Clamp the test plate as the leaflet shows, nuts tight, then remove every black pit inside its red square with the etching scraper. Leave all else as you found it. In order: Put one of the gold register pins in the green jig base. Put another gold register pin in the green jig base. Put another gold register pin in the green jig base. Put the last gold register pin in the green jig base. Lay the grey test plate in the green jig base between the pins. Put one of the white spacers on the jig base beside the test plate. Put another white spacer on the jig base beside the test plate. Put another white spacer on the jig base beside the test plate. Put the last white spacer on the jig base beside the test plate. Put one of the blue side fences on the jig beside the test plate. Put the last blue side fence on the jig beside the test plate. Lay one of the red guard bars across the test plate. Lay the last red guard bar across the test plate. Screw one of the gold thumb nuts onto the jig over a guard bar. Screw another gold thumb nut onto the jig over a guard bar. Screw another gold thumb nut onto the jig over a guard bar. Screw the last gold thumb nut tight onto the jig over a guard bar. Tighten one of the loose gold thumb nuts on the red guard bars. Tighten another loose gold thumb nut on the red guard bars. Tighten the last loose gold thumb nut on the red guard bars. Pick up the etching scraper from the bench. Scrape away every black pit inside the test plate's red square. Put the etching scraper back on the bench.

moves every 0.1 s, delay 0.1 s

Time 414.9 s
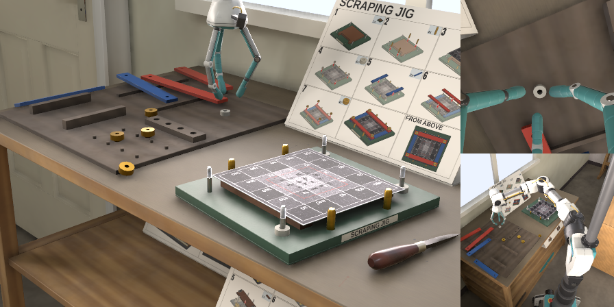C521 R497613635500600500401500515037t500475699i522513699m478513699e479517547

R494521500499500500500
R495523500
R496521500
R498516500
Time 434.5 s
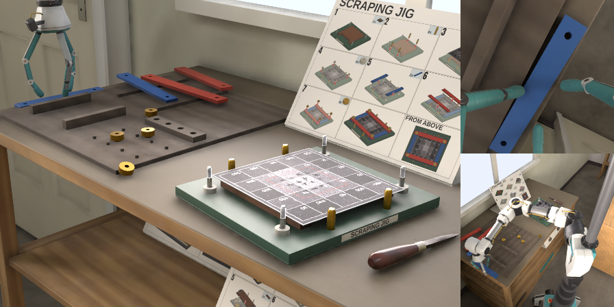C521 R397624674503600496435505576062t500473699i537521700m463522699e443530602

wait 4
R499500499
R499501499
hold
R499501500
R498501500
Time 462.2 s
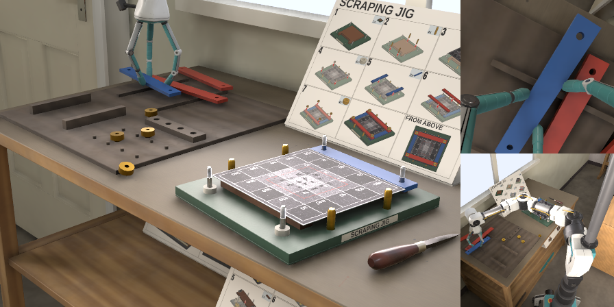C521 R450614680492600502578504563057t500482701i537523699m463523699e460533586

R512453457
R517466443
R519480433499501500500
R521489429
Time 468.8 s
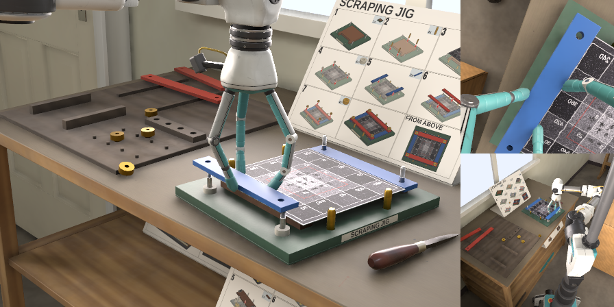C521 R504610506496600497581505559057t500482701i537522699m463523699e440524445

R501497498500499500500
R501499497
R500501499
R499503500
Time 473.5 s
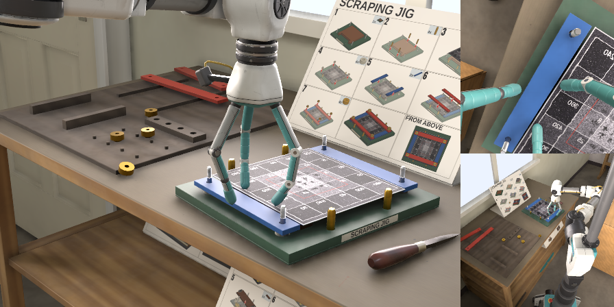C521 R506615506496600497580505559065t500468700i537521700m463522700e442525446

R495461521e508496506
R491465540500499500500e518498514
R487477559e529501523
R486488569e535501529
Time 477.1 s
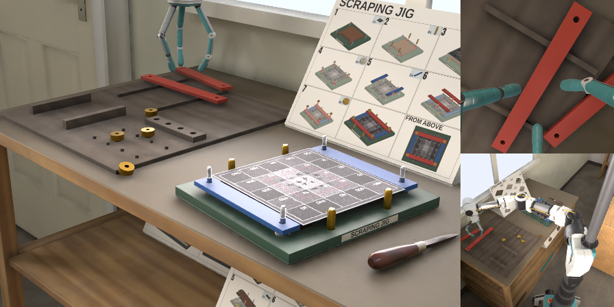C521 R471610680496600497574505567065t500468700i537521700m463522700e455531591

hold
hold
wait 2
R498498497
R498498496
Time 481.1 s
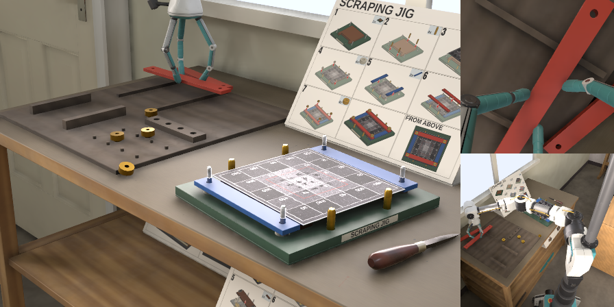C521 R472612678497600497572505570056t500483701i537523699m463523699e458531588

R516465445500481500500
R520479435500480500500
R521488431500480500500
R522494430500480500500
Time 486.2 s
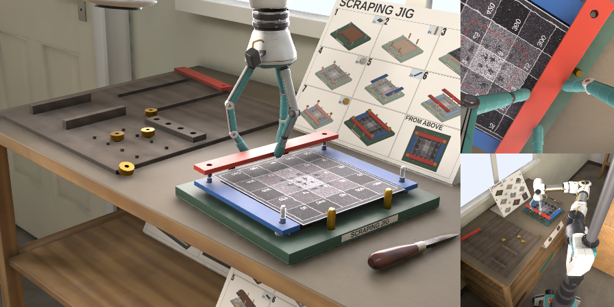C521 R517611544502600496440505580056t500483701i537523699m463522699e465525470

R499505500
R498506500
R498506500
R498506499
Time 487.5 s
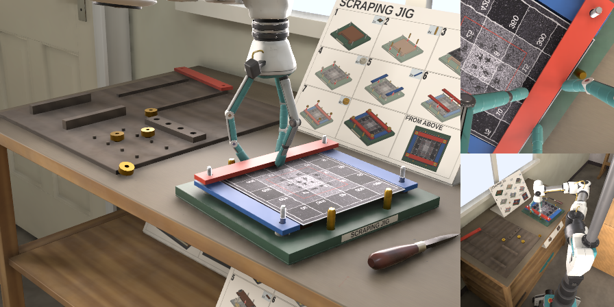C521 R517615544502600496440505580059t500478700i537522700m463522700e465525470

R499499499t500488501i499495499
Rt500489502m501496499
hold
hold
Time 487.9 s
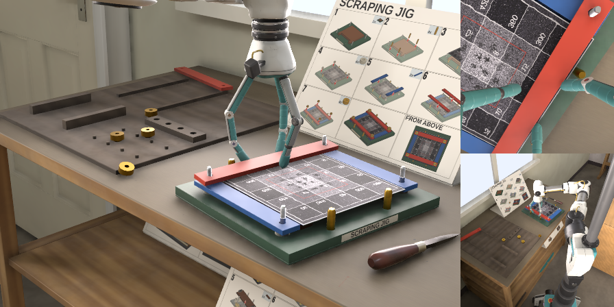C521 R516615544502600496440505580066t500465701i537521699m463520700e465525470

hold
R498498500
R497498502
R496498502
hold
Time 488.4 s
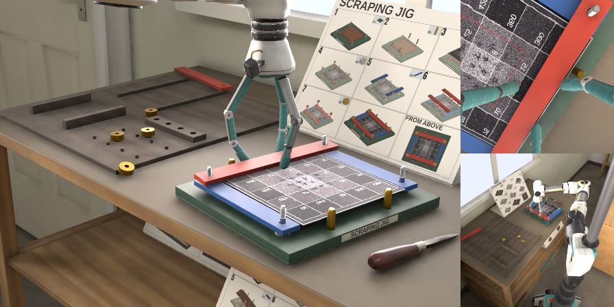C521 R516615545502600496440505580066t500464701i537519699m463519699e466525470

Ri500504501m500505500
R499499500i500506501m500505500
Rt500501499i500504500m500503500
Rt500503499i501500500
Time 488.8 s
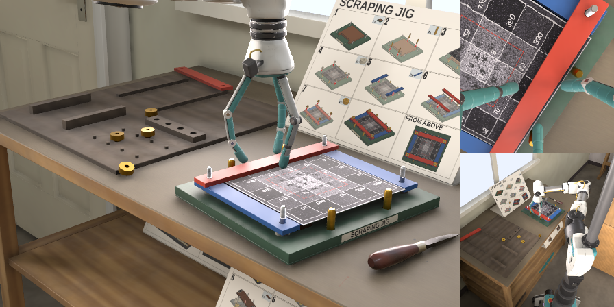C521 R516615545502600496440505580067t500466700i537522699m464522699e466525471

Rt500503499i500499500m500499500
Ri500499500
Rt500502499m500499500
R498498501
R497498502
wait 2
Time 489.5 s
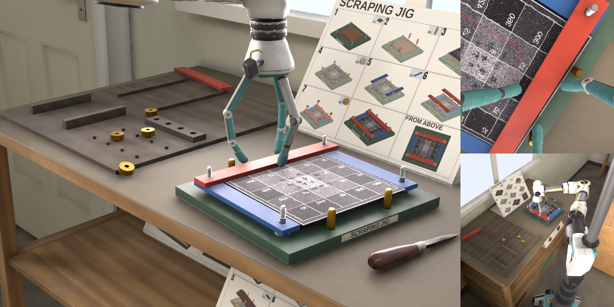C521 R516615545502600496440505580064t500469699i537522699m463521699e466525471

hold
R499485500
R497471499
R485458499
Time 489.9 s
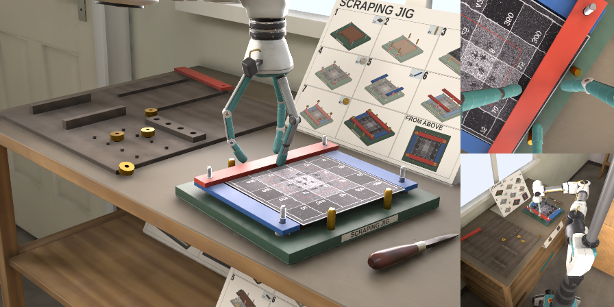C521 R516613545502600496440505580064t500469699i537522699m463521699e465524470

R471456497
R457466496e486501481
R450480496e485502480
R453492496e486503482
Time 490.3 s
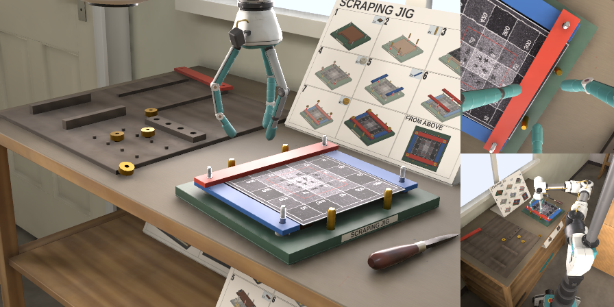C521 R507601545503600496440505580064t500469699i537521699m463521699e461524465

R462497497
R476499498
hold
R495499500
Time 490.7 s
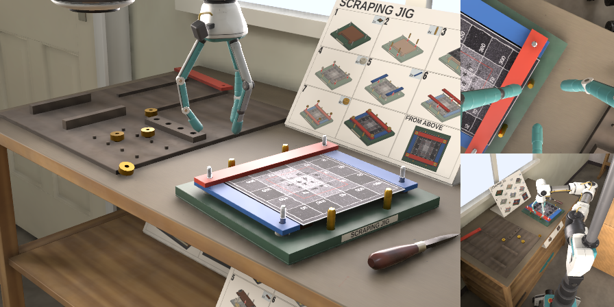C521 R495600544503600496440505580064t500469699i537521699m463521699e458524461

hold
hold
B500500501
B501502509
B502505523
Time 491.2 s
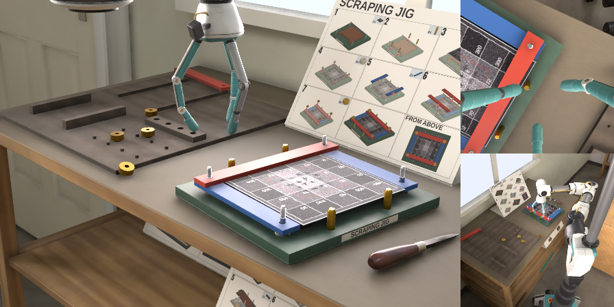C521 R495600545502600496440505580064t500469699i537521699m463521699e459524462

B503508540
B503511555
B504514566
B505516572
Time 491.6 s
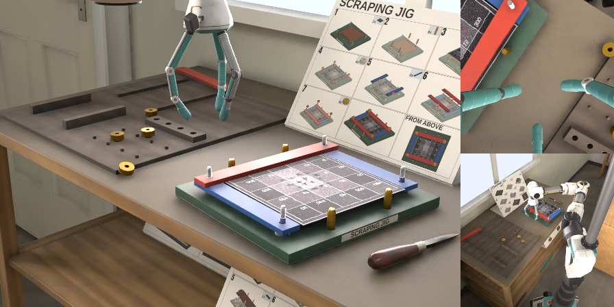C521 R488600570503600496429504570064t500469699i537521699m463521699e464524483

B505515573
B504514568
B504512559
B503509546
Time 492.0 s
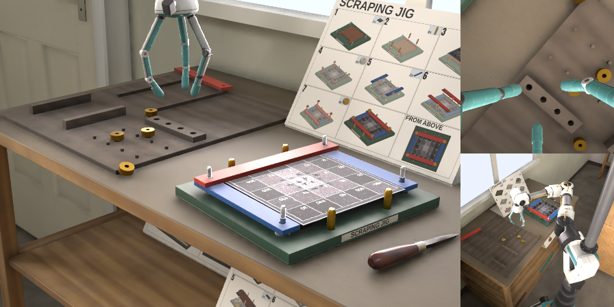C521 R472600601504600496417505555064t500469699i537521699m463521699e465524512

B502505531
B501502515
B503499513
B507497524
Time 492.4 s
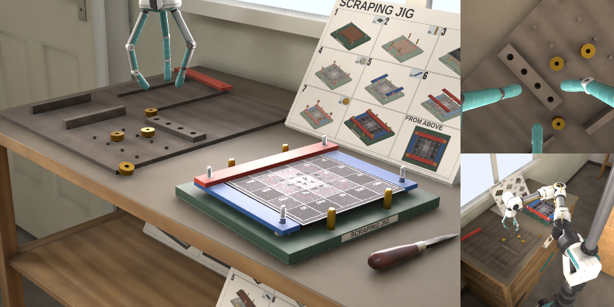C521 R466600611504600497413505550064t500469699i537521699m463521699e465524522

B512496541
B516495555
B518494566
B520494571
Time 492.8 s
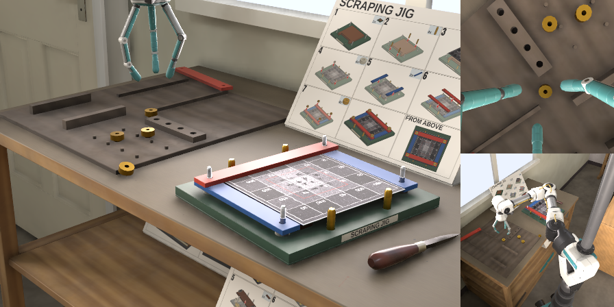C521 R455600637504600498407505537064t500469699i537521699m463521699e467524548

B520494572
B520494567
B517494558
B513495545
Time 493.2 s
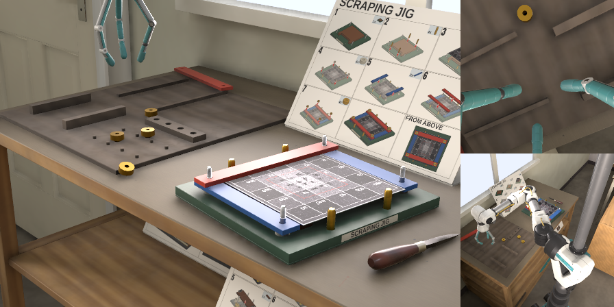C521 R435600669505600498402505519064t500469699i537521699m463521699e464524583

B507497529
hold
hold
hold
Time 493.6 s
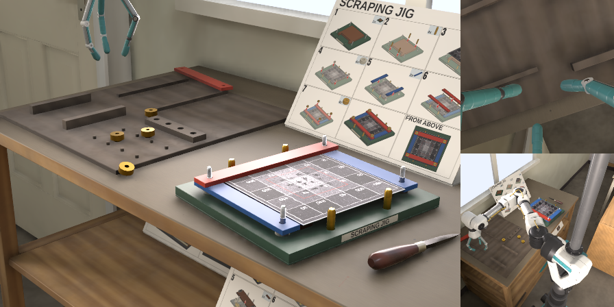C521 R429600676505600498401505513064t500469699i537521699m463521699e462524592

hold
hold
R512500506500515500500
R524500513501530500500
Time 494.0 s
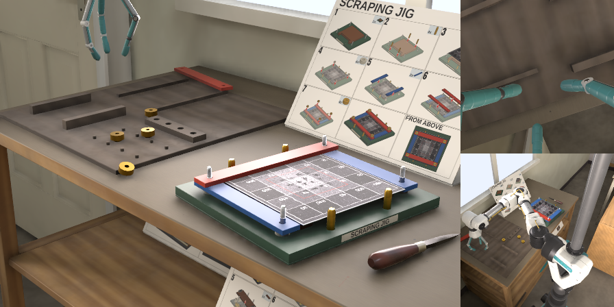C521 R429600676505600498401505516064t500469699i537521699m463521699e462524592

R536500520501545500500e499501510
R541501523501551500500e499503511
R543501524501555500500e498503516
R544501525501556499500e498503517
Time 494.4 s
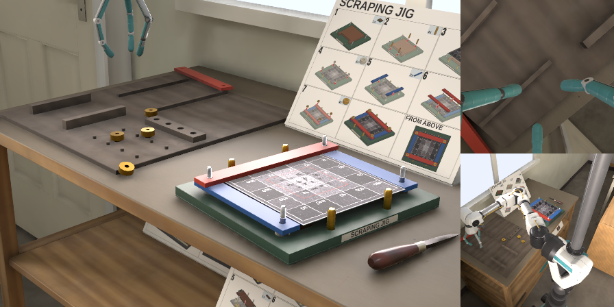C521 R442601683503600497423504564064t500469699i537521699m463521699e462524595

R544500525501556499500e497502522
R544500525500556499500e496500524
R545501524500556498500e495500527
R544501524500556498500e495501528
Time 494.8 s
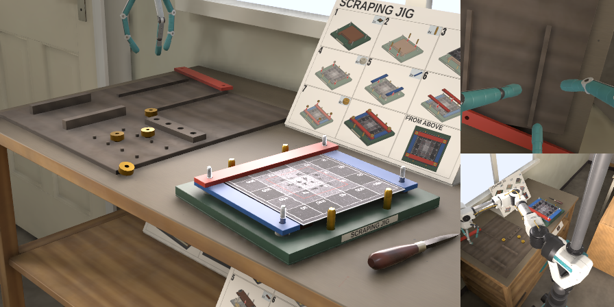C521 R456602691501600495475505597064t500469699i537521699m463521699e461525602

R544500525500556498500e493501531
R544500524500556498500e492501534
R544502524499556497500e489502538
R543504524499556497500
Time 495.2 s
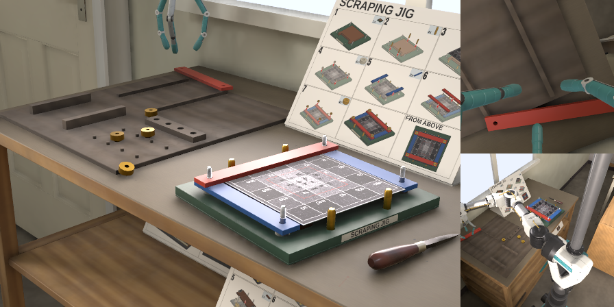C521 R471602699499600494537506593064t500469699i537521699m463521699e459525611

R541510523499555497500
R537517519499553497500
R526522513499543497500
R515522507499530497500
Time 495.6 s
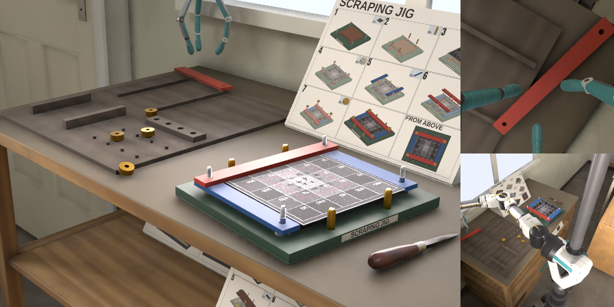C521 R483607706497600492582507556063t500469699i537516700m463521699e454526623

R507515503500517498500i500506500
Ri504515499
R506505501i504516499
hold
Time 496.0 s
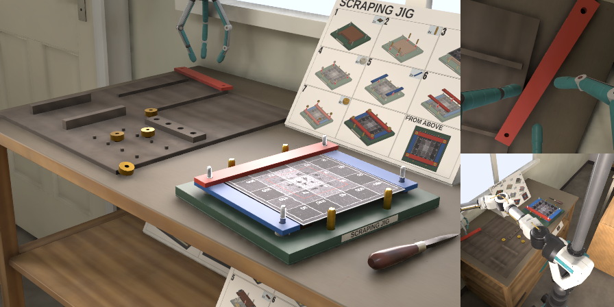C521 R483611707501600495589501546061t500469699i536513699m463521699e454526623

Ri505516500
Ri506517500
Ri507514499
Ri506512499
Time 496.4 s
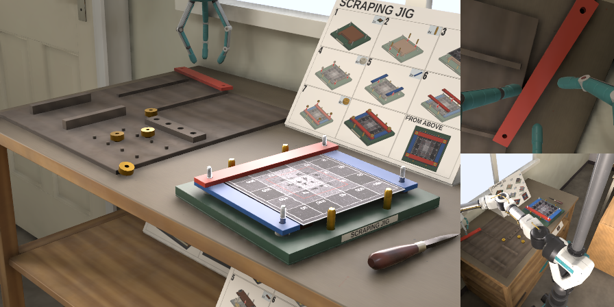C521 R483611707502600496588500547064t500469699i539517700m463521699e454526623

R507500501496504504500i504509498
Ri503508498
Ri502508498
Ri503511499
Ri504513500
Ri505516501
Ri506516501
Ri506516501
Ri504514500
Ri501508500
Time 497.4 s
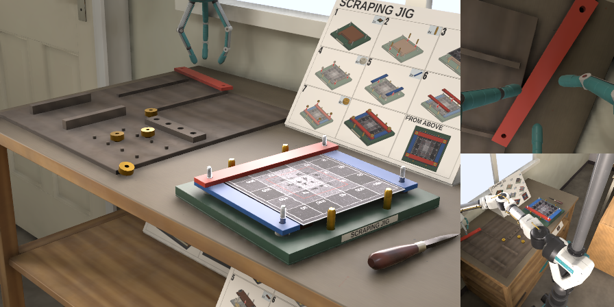C521 R484611707503600497588499547066t500469699i542517701m463521699e455525622

hold
hold
R503508504495505506500
R501517506494506507500
R500526508493506508500i501506499
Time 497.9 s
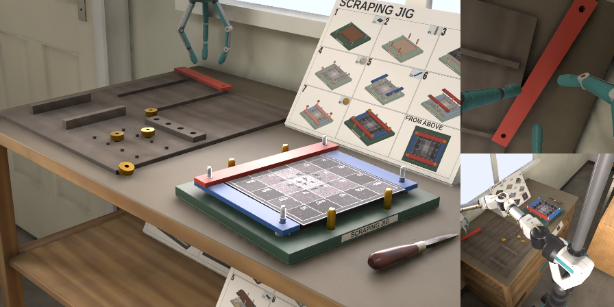C521 R484612707502600496589500546064t500469699i540515701m463521699e454526624

R500528507493505508500
R500525504i502504500
R501521501
R500502500499499502500 B500500500
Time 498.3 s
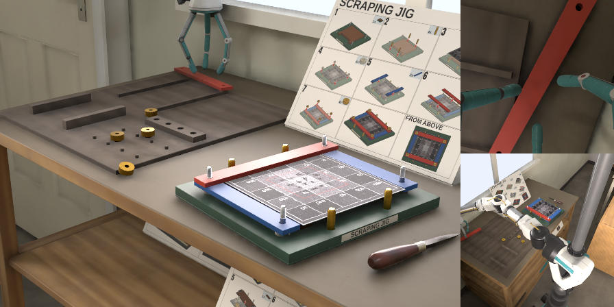C521 R489618708510600501593491536060t500469699i536494699m463521699e455525620

R478509520497495508500i504517501
Ri505516501
hold
hold
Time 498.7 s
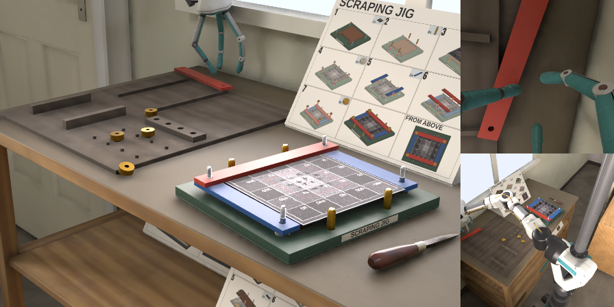C521 R497616704518598507593480531059t500469699i533488698m463521699e457524616

R504505503500500501500
Ri504513502
R502504501
R497500500
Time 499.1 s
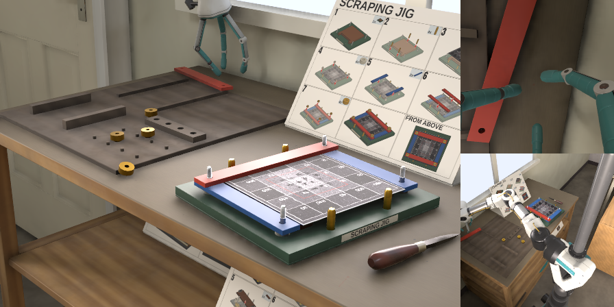C521 R498618705526596513590471534060t500469699i536501700m463521699e459522612

R501495494
R495490490
R492490487
R489492487
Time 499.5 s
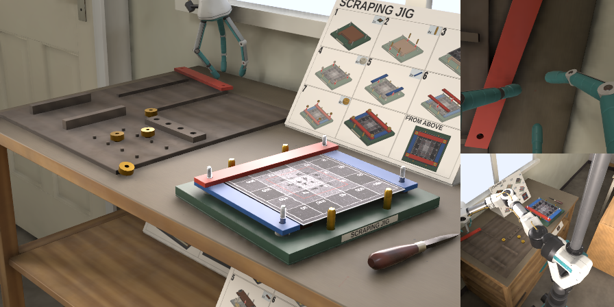C521 R497618704520598508592478531060t500469699i536499700m463521699e459522610

R488495488496499505500
R489496489494497507500
R489497491493495510500
R489497493492494511500
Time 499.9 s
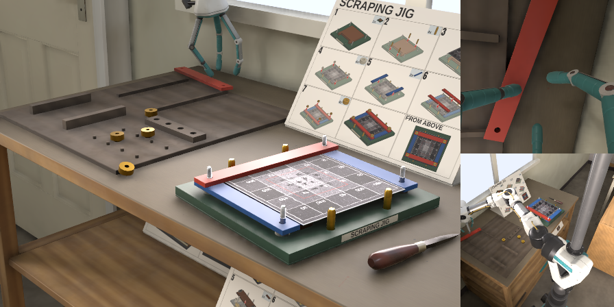C521 R493617700515599504593485533060t500469699i537500700m463521699e458522610

R488497495492493512500
R487496497491493512500
R487496499492493512500
R487496500492493512500
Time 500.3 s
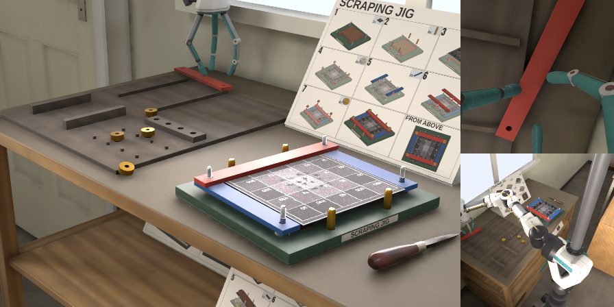C521 R489617699502600496591500541060t500469699i537500700m463521699e457523616

R491497499495495509500
hold
R497498498
hold
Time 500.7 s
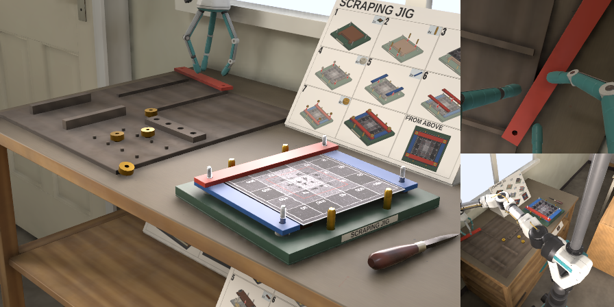C521 R486616699493599490589511545060t500469699i537500700m463521699e455524621

hold
hold
R499499496502500495500
R499499495503501491500
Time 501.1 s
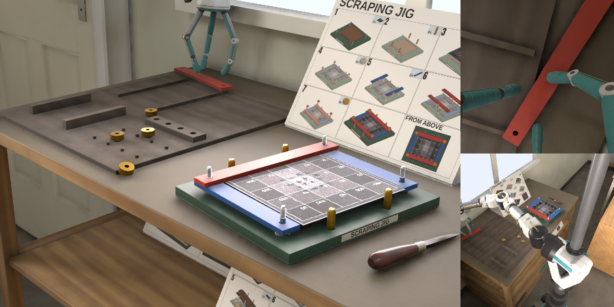C521 R486616699493599490589511545060t500469699i537500700m463521699e455524621

R498498495503501491500
hold
hold
hold
